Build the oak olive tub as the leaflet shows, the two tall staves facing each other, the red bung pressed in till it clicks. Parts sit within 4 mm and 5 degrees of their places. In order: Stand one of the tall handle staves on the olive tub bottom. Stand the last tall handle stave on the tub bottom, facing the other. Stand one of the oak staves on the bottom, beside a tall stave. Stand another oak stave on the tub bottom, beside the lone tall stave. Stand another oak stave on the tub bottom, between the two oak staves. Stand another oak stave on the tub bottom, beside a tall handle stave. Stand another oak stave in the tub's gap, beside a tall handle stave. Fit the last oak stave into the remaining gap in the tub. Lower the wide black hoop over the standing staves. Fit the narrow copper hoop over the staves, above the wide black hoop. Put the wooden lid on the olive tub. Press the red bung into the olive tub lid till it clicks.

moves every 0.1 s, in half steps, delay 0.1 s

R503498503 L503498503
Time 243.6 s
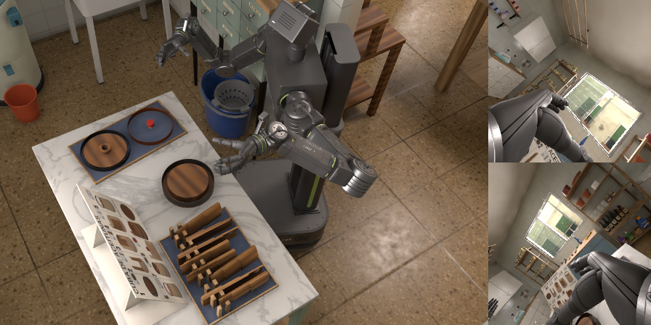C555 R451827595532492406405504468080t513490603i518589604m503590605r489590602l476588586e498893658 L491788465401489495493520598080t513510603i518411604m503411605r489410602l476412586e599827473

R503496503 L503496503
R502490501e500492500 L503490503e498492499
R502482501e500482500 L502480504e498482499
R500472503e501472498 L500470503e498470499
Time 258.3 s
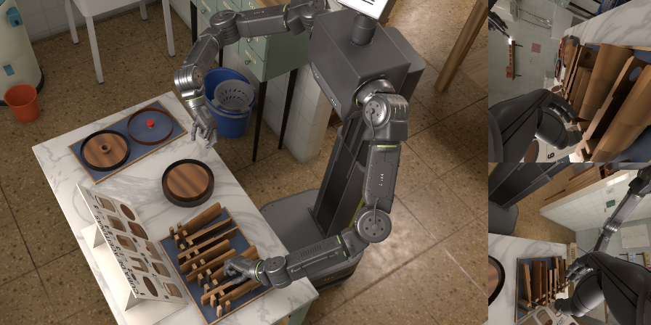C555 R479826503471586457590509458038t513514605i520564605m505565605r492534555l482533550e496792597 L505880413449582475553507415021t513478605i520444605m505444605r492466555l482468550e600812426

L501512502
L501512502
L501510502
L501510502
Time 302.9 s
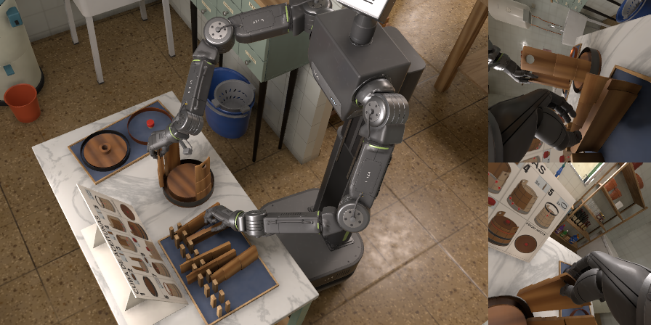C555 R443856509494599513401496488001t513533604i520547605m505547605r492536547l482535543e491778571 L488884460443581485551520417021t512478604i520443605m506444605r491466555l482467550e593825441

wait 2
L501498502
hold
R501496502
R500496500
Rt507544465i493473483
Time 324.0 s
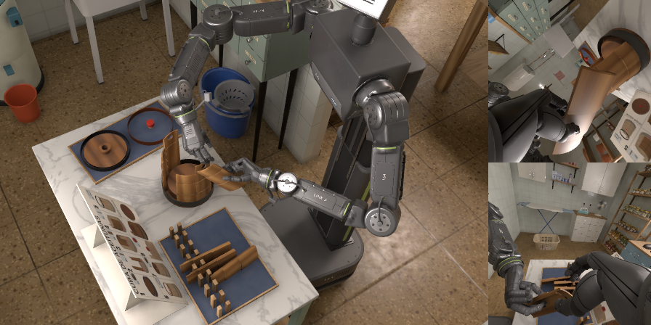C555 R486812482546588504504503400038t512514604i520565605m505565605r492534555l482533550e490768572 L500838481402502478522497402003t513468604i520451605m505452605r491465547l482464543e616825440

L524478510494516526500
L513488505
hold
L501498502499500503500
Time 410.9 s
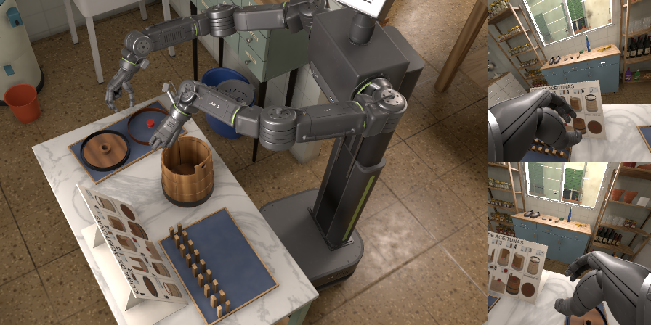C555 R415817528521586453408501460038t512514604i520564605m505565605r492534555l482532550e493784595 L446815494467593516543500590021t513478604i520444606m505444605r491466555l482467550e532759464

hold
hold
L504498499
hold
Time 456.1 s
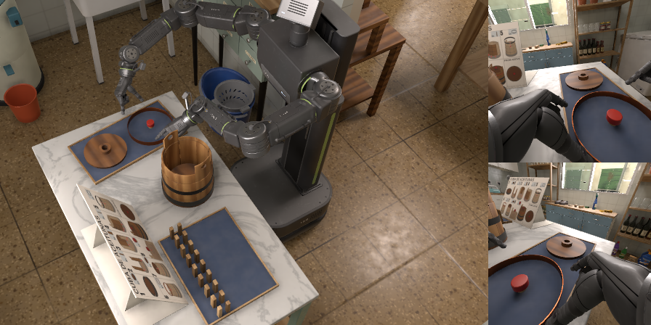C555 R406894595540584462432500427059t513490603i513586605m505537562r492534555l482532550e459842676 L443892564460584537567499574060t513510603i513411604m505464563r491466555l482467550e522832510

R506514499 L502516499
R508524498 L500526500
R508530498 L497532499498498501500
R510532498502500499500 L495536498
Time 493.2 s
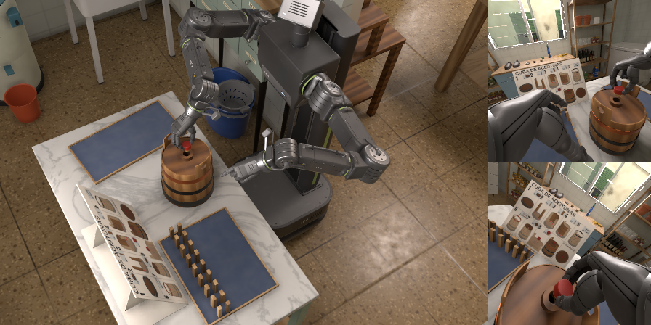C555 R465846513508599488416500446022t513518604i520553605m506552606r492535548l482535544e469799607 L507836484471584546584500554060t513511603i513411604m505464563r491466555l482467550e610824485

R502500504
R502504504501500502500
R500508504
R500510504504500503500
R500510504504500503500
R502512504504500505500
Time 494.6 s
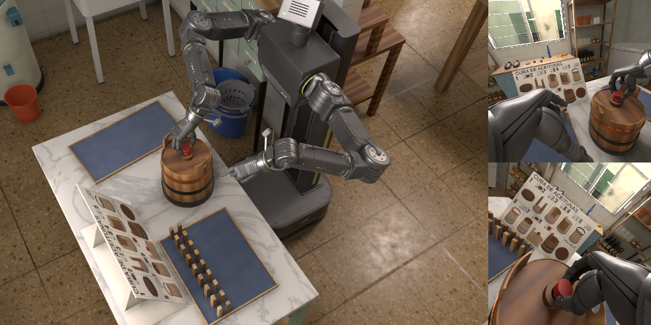C555 R464852514503600492416499446022t513518604i520553605m506552606r492535548l482535544e469801606 L507836484471584546584500554060t513511603i513411604m505464563r491466555l482467550e610824485

hold
R501506502
hold
hold
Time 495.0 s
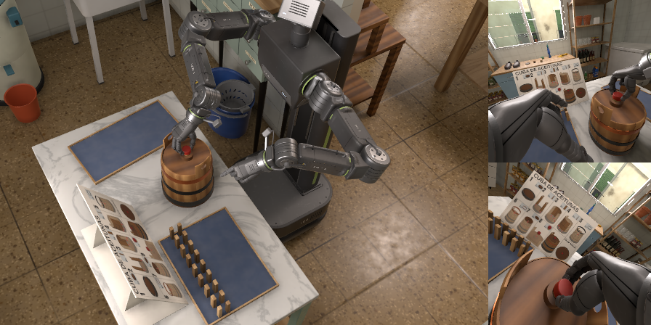C555 R465853514503600492416499446022t514518604i520553605m506553606r492535548l482535544e469802605 L507836484471584546584500554060t513511603i513411604m505464563r491466555l482467550e610824485

hold
Rt503529490i498486495m498484492r500501500
R502506504t505543479i497478490m498477487
R502508504t507549470i496474487m497473483
R502512504t507550469i496473486m498473483
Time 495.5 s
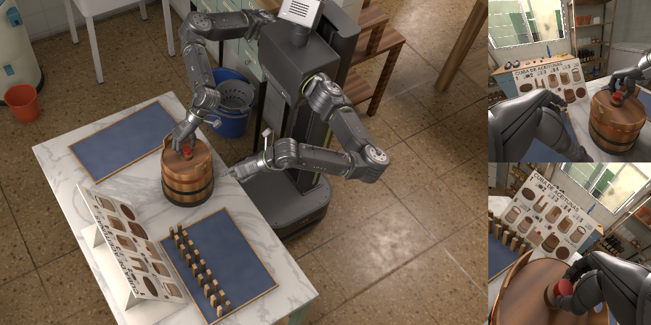C555 R465853514503600492416499446022t514518604i519553605m505552606r492535548l482535544e469802605 L507836484471584546584500554060t513511603i513411604m505464563r491466555l482467550e610824485

R500512504i498472486l500501499
R502516504t505549470r500501499
R501518502
R501520502
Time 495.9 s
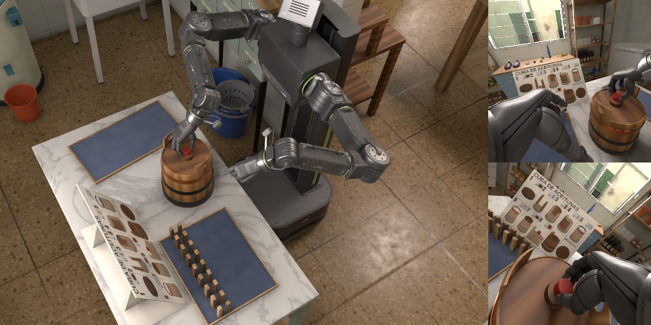C555 R465854514503600492416498446021t515519604i520553605m505552606r492536547l481535543e469803605 L507836484471584546584500554060t513511603i513411604m505464563r491466555l482467550e610824485

R501522502
R501522502
R501524502503500501500
R501526502
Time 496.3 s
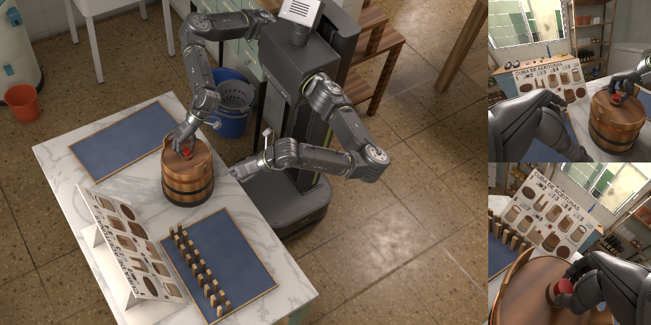C555 R465855514503600491416498446021t515519604i520553605m505552606r492536547l481536543e469803605 L507836484471584546584500554060t513511603i513411604m505464563r491466555l482467550e610824485

R501528502
R501528502
hold
R501524502
R501518502e503500496
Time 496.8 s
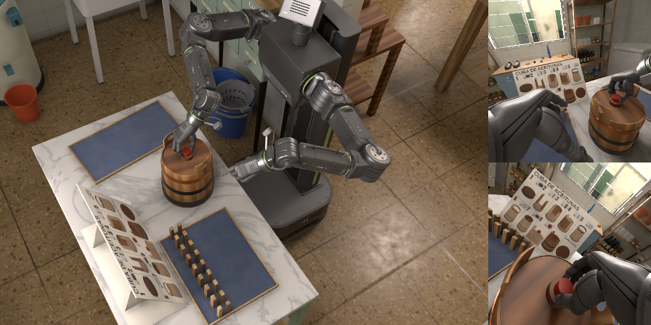C555 R465855514502600492416497447021t515519604i520553605m505552605r492536547l481536543e469804605 L507836484471584546584500554060t513511603i513411604m505464563r491466555l482467550e610824485

R501514502
R501508502
R501504502
R501502502
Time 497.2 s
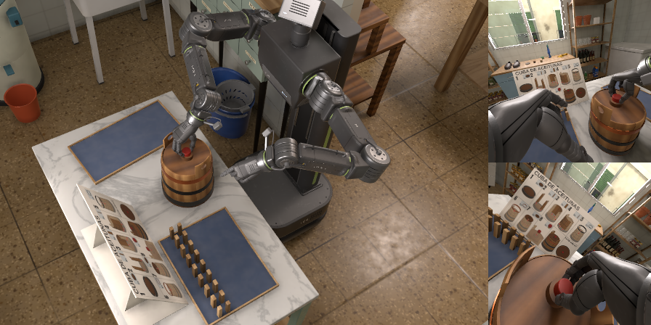C555 R465855514502600492416498446021t515519604i520553605m505552606r492536547l481536543e469803605 L507836484471584546584500554060t513511603i513411604m505464563r491466555l482467550e610824485

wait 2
R502500504t502532488i498484494m499484492
Rt500503500i500498500m500498500
Rt500499500i500501500m500501500
Rt500499500i499502500m501502500
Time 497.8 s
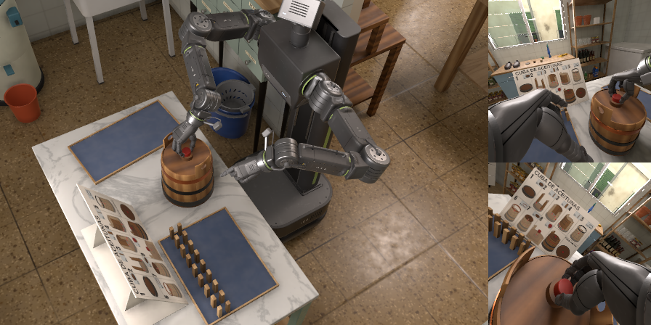C555 R465855514503600493416498446022t515518604i521553605m504552606r492536547l481536543e469802605 L507836484471584546584500554060t513511603i513411604m505464563r491466555l482467550e610824485

Rt500499499i499502499m500502499
Rt500498500i499502500m500503500
Rt499495500i500508500m500510500r500500501l500500501
Rt499492500i500513500m500514499r500498505l501498504
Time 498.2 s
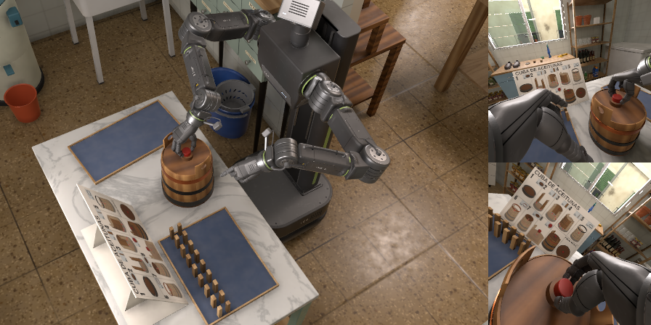C555 R465855514503600493416499446027t515516604i520556605m505555606r492536547l481536543e469802605 L507836484471584546584500554060t513511603i513411604m505464563r491466555l482467550e610824485

Rt498493500m500515499r500499504l501497504
R501496502t499496500m500508499r500498506l500499503
R501486502t499499500l500500501
R502470504r500499504l500500501
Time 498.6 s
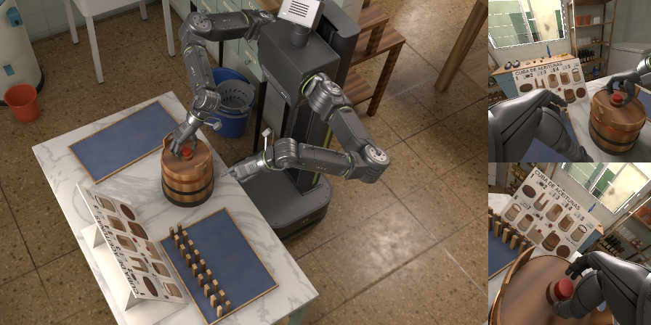C555 R465855514503600493416499446048t513508604i520569605m505570605r492535551l482533546e469802605 L507836484471584546584500554060t513511603i513411604m505464563r491466555l482467550e610824485

R502440508t499501500m500499500l500500501
R502414519l500500501e513450518
R509410553499500498500l500500501e507432548
R517424589500500496500l501499502e500420581
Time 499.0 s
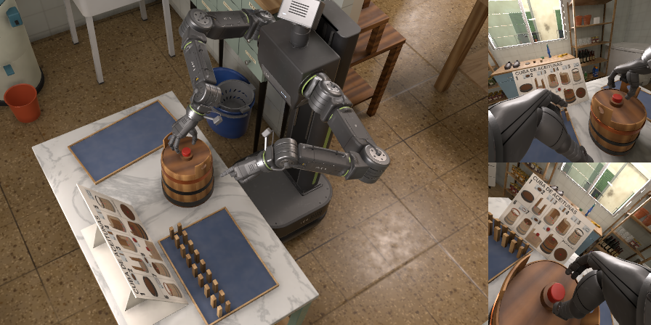C555 R465846515503600493416499446048t513509604i520569605m505570605r492534555l482533548e470798606 L506836484471584546584500554060t513511603i513411604m505464563r491466555l482467550e610824485

R525442619e498422605
R529452628e509420613
R531464627500500500500l500500501e511434609
R532472615501500502500
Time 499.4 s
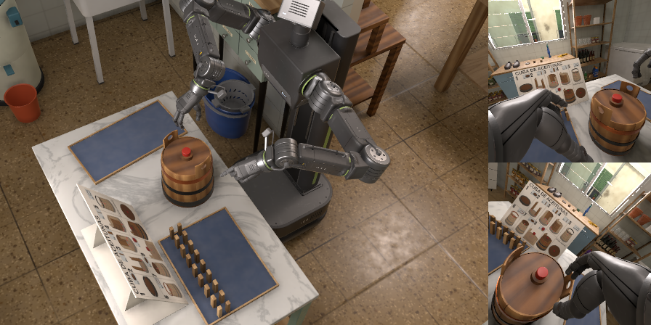C555 R468835532504600492416499446048t512509604i520569605m505569605r492534555l482532549e471783623 L507836484471584546584500554060t513511603i513411604m505464563r491466555l482467550e610824485

R526482589
R518490562503500501500
R510496535
hold
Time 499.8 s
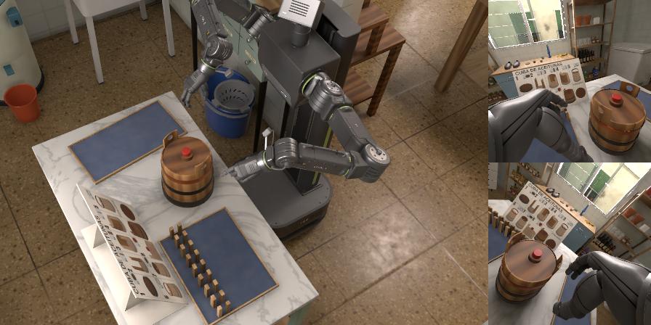C555 R473831549503600492416498446048t512509604i520569605m505569605r492534555l482533550e472777639 L507836484471584546584500554060t513511603i513411604m505464563r491466555l482467550e610824485

hold
hold
hold
hold
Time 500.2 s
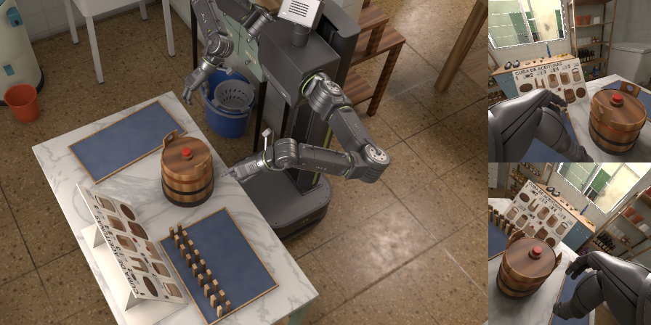C555 R473831550503600493416499446048t512509604i520569605m505569605r492534555l482533550e472777640 L507836484471584546584500554060t513511603i513411604m505464563r491466555l482467550e610824485

hold
hold
hold
hold
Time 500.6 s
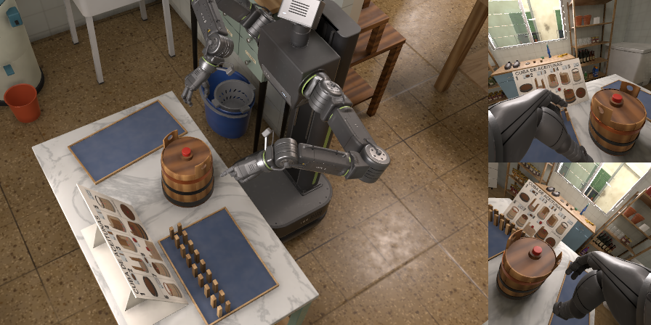C555 R473831550503600493416499446048t512509604i520569605m505569605r492534555l482533550e472777640 L507836484471584546584500554060t513511603i513411604m505464563r491466555l482467550e610824485

hold
hold
hold
hold
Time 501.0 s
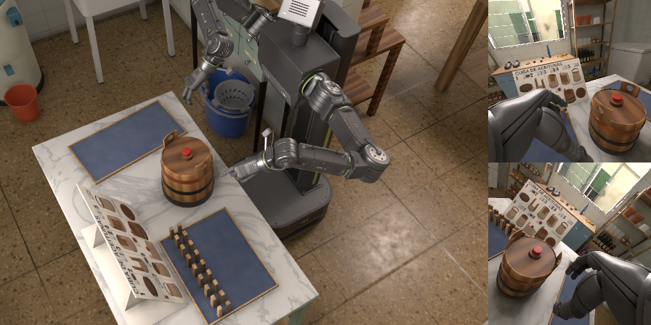C555 R473831550503600493416499446048t512509604i520569605m505569605r492534555l482533550e472777640 L507836484471584546584500554060t513511603i513411604m505464563r491466555l482467550e610824485

done
